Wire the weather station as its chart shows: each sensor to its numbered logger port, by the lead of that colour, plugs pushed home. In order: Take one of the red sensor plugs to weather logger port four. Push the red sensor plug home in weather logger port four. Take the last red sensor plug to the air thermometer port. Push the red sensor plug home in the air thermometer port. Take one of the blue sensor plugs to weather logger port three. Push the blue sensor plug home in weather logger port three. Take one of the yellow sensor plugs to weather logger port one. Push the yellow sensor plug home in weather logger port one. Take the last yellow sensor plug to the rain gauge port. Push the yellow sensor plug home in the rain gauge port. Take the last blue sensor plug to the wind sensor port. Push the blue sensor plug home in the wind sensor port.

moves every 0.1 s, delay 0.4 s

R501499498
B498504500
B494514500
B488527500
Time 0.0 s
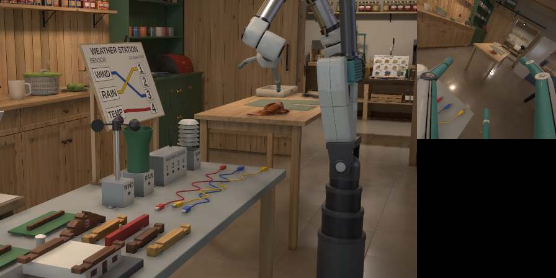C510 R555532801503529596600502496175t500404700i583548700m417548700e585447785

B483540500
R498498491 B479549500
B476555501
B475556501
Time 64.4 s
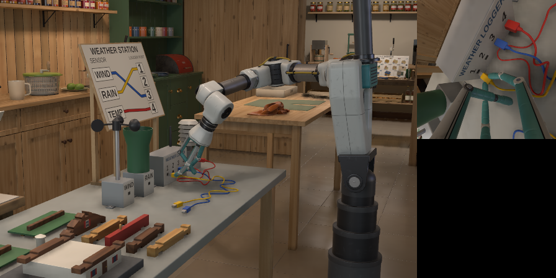C510 R474623762450584521578554470040t500553654i513504701m488503701e566537811

R494498502
R493498502
R493498502
R494498502
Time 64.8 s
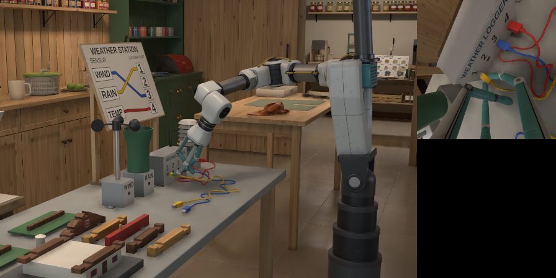C510 R473623763450584521578554470040t500553654i512505702m488504701e566537811

hold
hold
hold
Ri507504500m493504500
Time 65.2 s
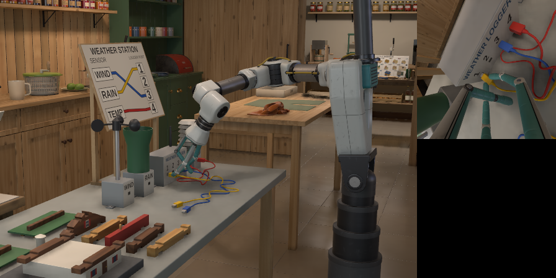C510 R471623763450584521579554470041t500553654i512506702m487506701e566537810

Ri511506500m489506500
Ri511506500m489505500
Ri505503499m495503499
Ri498499499m502500499
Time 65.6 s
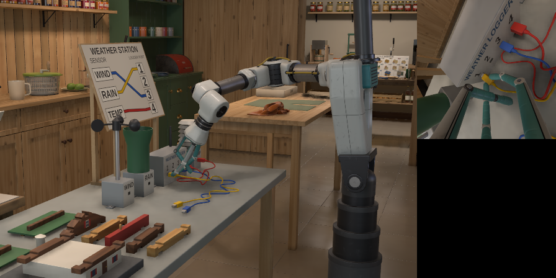C510 R471623764450584521579554470043t500553654i513508702m486508701e566537810

Ri497498499m504499499
Ri497498499
Rm502499499
hold
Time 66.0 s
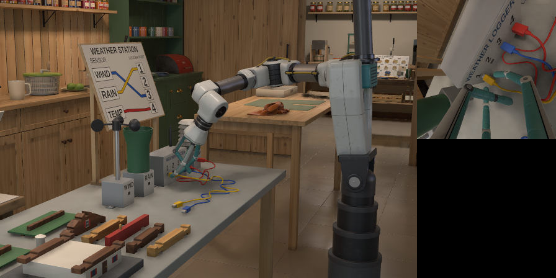C510 R470623764450584521578554470057t500553654i522513701m477513701e566537810

hold
R506501498502500506500
R511503496504500511500
R516506495506500516500e509508506
R517505494506501518500
R516505493506501517500
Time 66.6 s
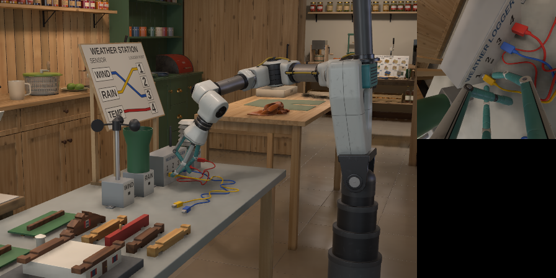C510 R470623764449583522578555470052t500553654i519511700m481511700e566537811

R514504494505501515500
R510502496504500511500
hold
R502499498
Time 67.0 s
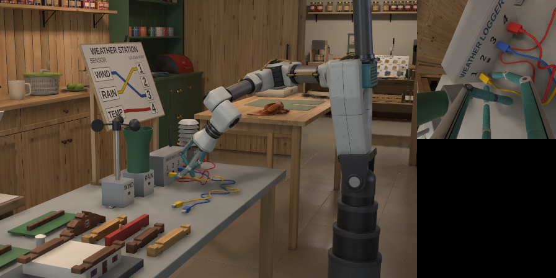C510 R474624763435571527566570473052t500553654i519511700m481511700e569540812

hold
hold
hold
Ri488493499m512493499
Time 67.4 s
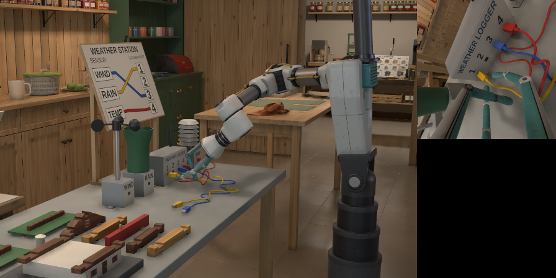C510 R476624763429564529559577476052t500553654i519511700m481511700e570543813

hold
Ri487493498m512493499
Rm507496499
Ri491495498m509495498
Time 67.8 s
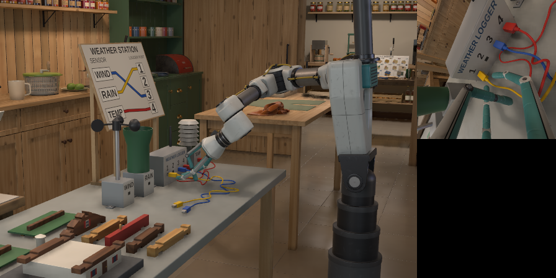C510 R476624763429564529559577476047t500553654i516509700m484509699e569543813

Ri487493496m513493496
Ri484493494m516492494
Ri481494493m518493493
Ri479496492m520495492
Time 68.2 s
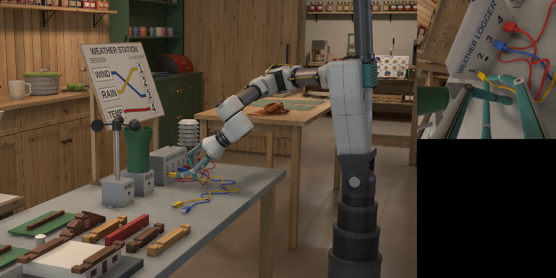C510 R476625762429564529559577476034t500553654i508503699m493503699e569543813

Ri477498492m521496492
hold
hold
R497499499
R494498498
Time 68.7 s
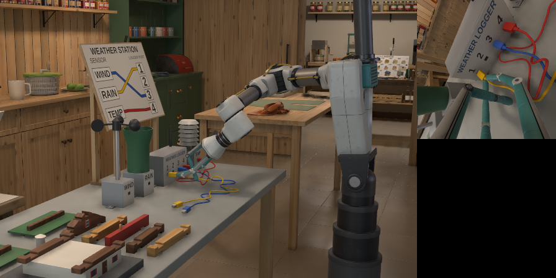C510 R477625762429564529559577476032t500553654i507501699m494501699e569543813

R492498499
R491497501
R490497503
R490497504i496497498m505498498
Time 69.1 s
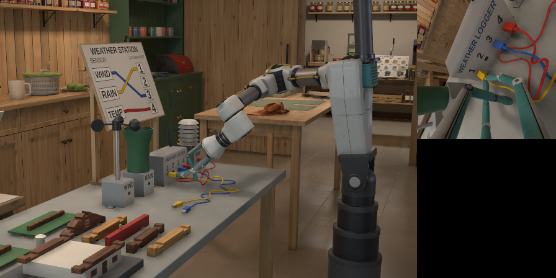C510 R476625762429564529559577476032t500553654i507502699m494502699e569543812

R489497504i494493496m508495496
R489498505i491489494m511490494
R489498505i487484492m513485492
R488497506501501501500i487482493m513483493
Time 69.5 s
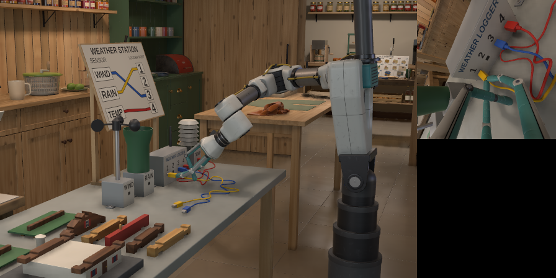C510 R475624762429565528560576476033t500553654i506506700m494505700e569543812

Ri488486494m512485494
hold
hold
R495498503
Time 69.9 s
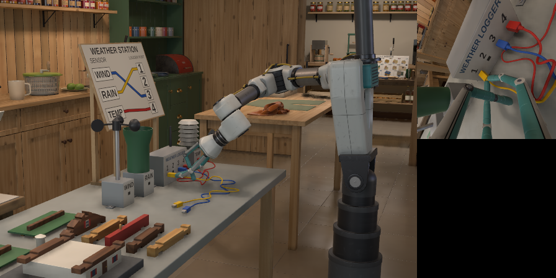C510 R474624762430565528560576476032t500553654i507503697m494503697e568543812

R499499501
R501499499e501499501
R502498499
R501497499i495505501m504505501
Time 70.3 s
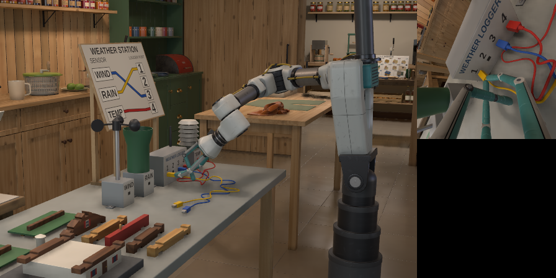C510 R474624762430565529561576475032t500553654i507502697m494502697e568543812

Ri492511502m507510502
Ri490512502m509512501
Ri487509499m513509498
Ri485504496m515504495
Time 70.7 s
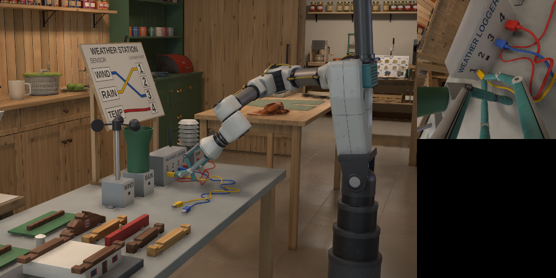C510 R475625762429565529560576476032t500553654i506497697m494498698e568543812

Ri485499494m515499494
Ri504509498m497509498
R502501498m496510498
Ri506510499m494510499
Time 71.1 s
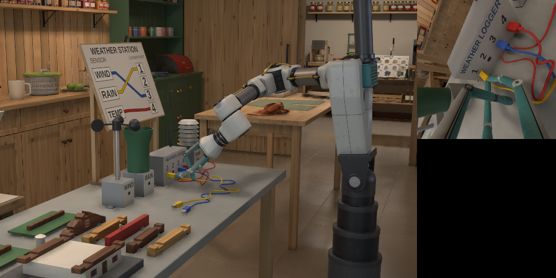C510 R474624762429564529559577476035t500553654i505508701m494508701e568543812

Ri513507501m487508501
Ri510498501m491498501
Ri506494501m495494501
Ri501494500m499494500
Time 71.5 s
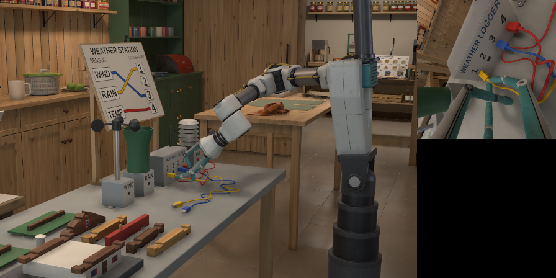C510 R475624762429564529559577476048t500553654i509516699m490517699e568543812

Rm500496500
hold
hold
R506486495i500499500
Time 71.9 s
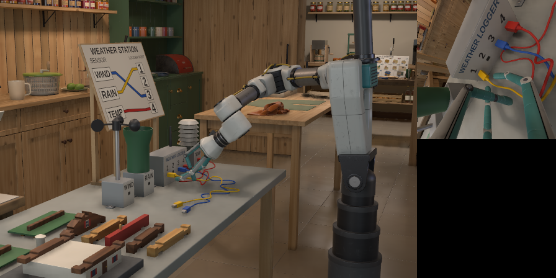C510 R475624762429564529559577476053t500553654i519513700m481513700e568543812

R511474490500498500500
R514467480500490498500
R513469471501480496500e513473511
R509477463502471494500e513472510
R506485459502467493500e511473508
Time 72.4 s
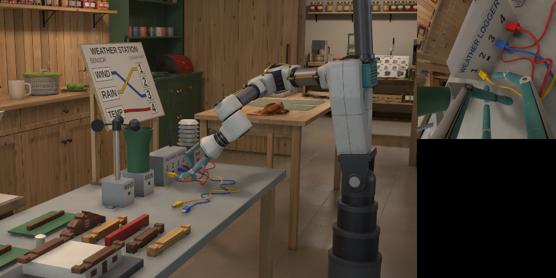C510 R477620760429564528560577476052t500553654i519511700m481511700e569541812

R503492457502465492500e508476505
R501495456502464492500e505478503
R500497455502463493500e499476497
R499497455501463493500
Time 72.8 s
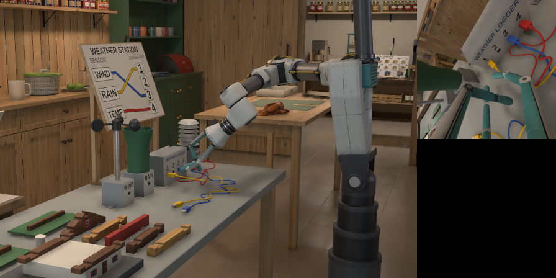C510 R479614750427568511568573494052t500553654i519511700m481511700e572533815

R499497455501463493500
R498498456501464493500
R497501456501464493500
R496505456501464493500
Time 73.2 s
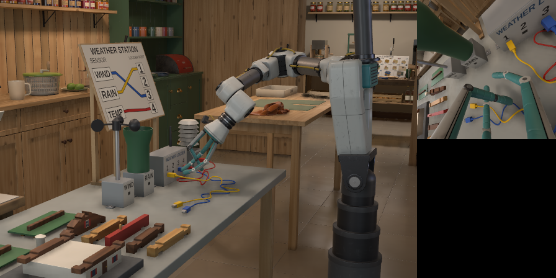C510 R480614734434574485570567524052t500553654i519511700m481511700e571525814

R495512457501465494500
R497520458501467494500
R500524464500476496500
R502523471
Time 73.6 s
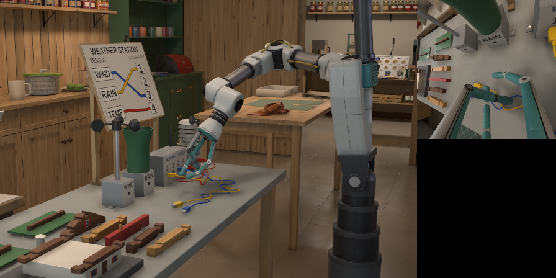C510 R481615719451580464561560552052t500553654i519511700m481511700e565520809

R503516481
hold
R501503496500499500500
hold
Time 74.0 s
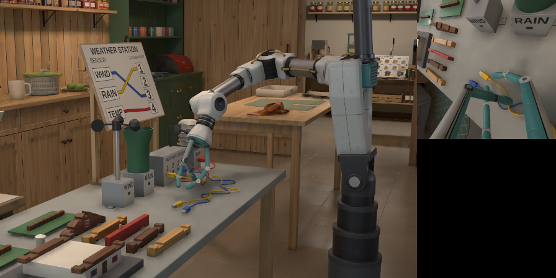C510 R481622707468583453547556568052t500553654i519511700m481511700e559532804

hold
hold
hold
R497503493
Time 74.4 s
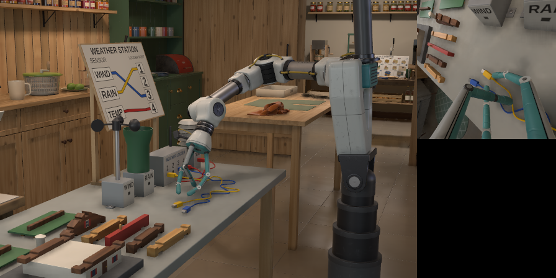C510 R482624704469582452546557569052t500553654i519511700m481511700e557533803

R493508488500500501500
R491513485
R492516487501500501500
R495516491
R498513495
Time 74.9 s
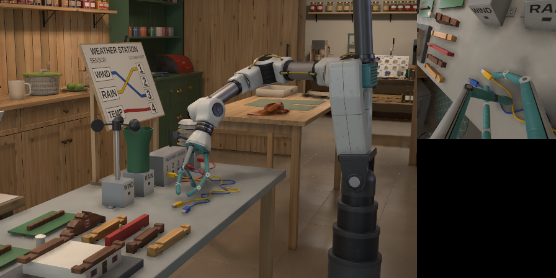C510 R481625703469582452545557569052t500553654i519511700m481511700e556534802

hold
R500503499
hold
hold
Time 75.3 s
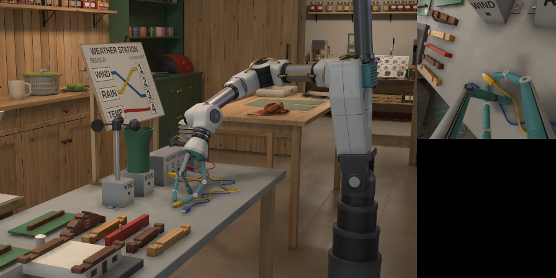C510 R478630700469582453545557569052t500553654i519511700m481511700e553537798

hold
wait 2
Ri487493499m512493499
hold
Ri487492498m512493499
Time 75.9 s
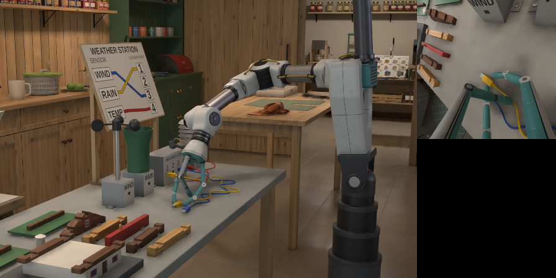C510 R478631700468582453545557569052t500553654i519511700m481511700e553538798

Ri484492496m514494497
Ri484494495m515495496
Ri485498496m515497496
Ri486500496m516498496
hold
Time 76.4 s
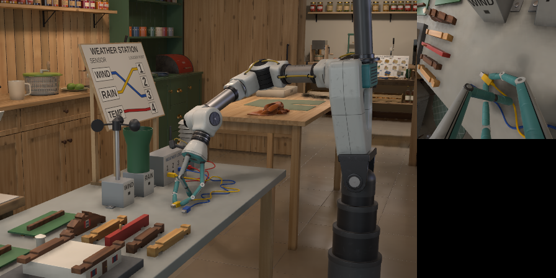C510 R478631700469582453545557569041t500553654i512504701m487505701e553538798

Rm516497495
hold
hold
R501489499500503500500
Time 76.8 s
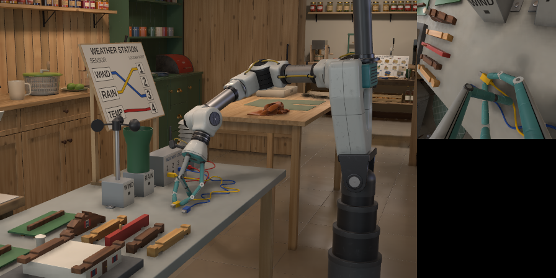C510 R478631700469582453545557569040t500553654i512502701m487503701e553538798

R500480501500507500500e501479502
R499474505499515500500e500463500
R498476509499524500500e498452495
R497481512499529500500
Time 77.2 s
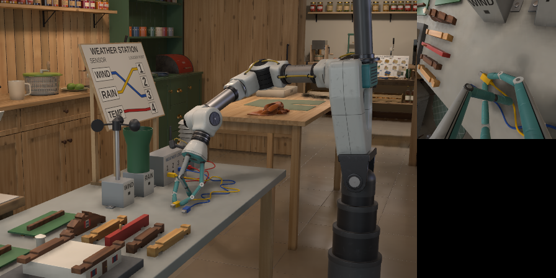C510 R478631700468582453546557569040t500553654i512502701m487503701e553537798

R496486516499532500500
R494491518499533500500
R493495520499534500500
R492497521499534500500
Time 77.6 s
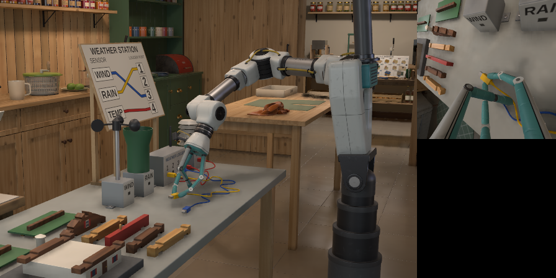C510 R477624703459582460559557557040t500553654i512502701m487503701e553524797

R491497521499534500500e494502493
R491498520499534500500e492504491
R490499520499534500500e490506488
R490500520499534501500e489509487
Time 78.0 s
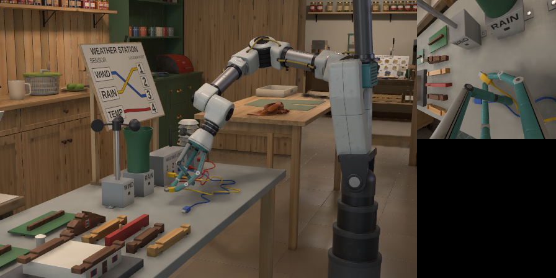C510 R474622711447581476575558532040t500553654i512502701m487503701e552517794

R489501519499534501500e487509484
R487502519499534501500e486510482
R485502518499533500500e485510479
R484503515500526500500
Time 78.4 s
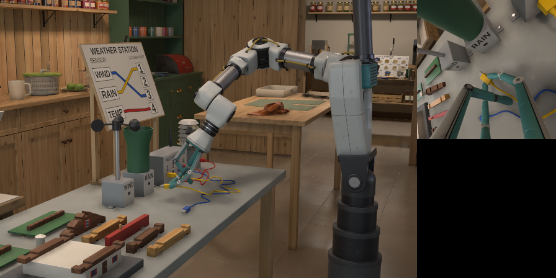C510 R470622719442581495581558501040t500553654i512502701m487503701e549519791

R485503512500517500500
R489503508
R494501504
hold
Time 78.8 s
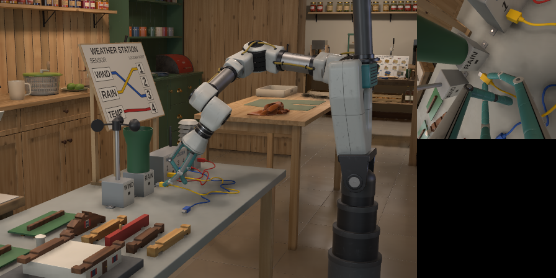C510 R466623726444581515576558472040t500553654i512502701m487503701e544522785

hold
hold
R497499501499500500500
R494499502498500499500
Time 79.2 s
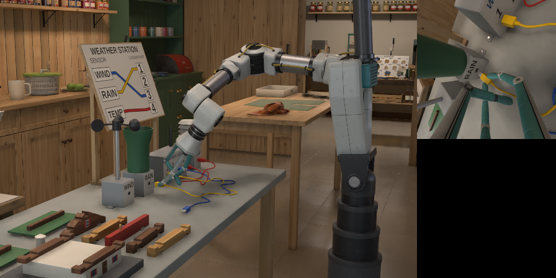C510 R463624729445581519574558466040t500553654i512502701m487503701e543523783

R493499503
R494499502
R495499501499500500500
R496498500
R495498501
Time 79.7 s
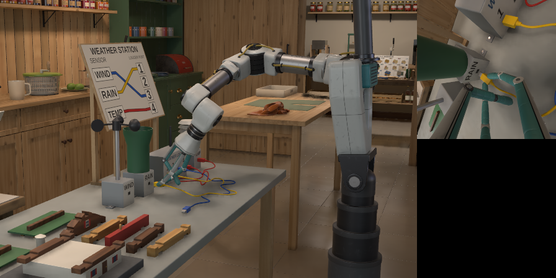C510 R461624730446582518575557465040t500553654i512502701m487503701e544524784

R495498501
R494498502
R494498502
R493498502
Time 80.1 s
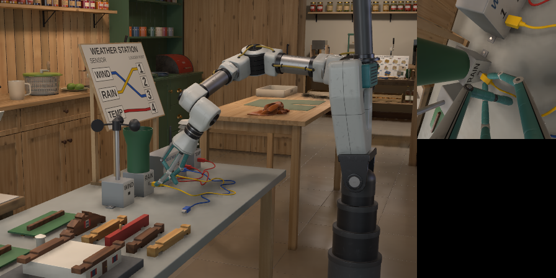C510 R460624730446582517575557465040t500553654i512502701m487503701e544524784

R493498503
R494498502
hold
hold
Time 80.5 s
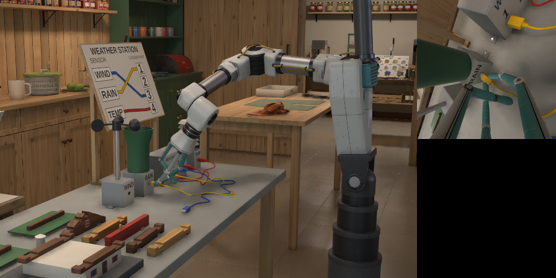C510 R458623731446582517575556465041t500553654i512505701m487506701e544525784

hold
Ri507504500m493504500
R497499501i511506500m489506500
Ri511506500m489506500
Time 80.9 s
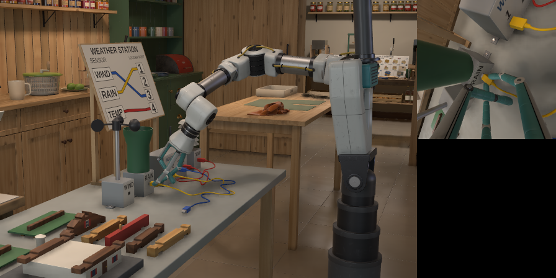C510 R458623731446582517575556465041t500553654i512505701m487507701e544525784

Ri505503500m495503500
Ri498500499m502499499
Rm504498499
Ri497499499
Rm502499499
